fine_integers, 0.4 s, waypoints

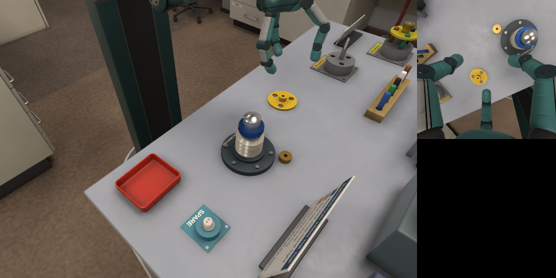R 473 67 208, 28 3 -96, -80 -55 -25, 82, tips 0 -51 153, 42 24 153, -42 24 153. Base. Camera 769 -360 516, -53 40 -74, 62 79 -2
47292,6750,20809,-26127,13972,-3557,8235,0,-5141,15289,4201,2425,15288,-4201,2425,15288,0,0,0

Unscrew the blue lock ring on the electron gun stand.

46412,-832,21309,-23571,17426,-4091,7069,0,-4761,15243,4101,2322,15262,-4126,2336,15259,0,0,0
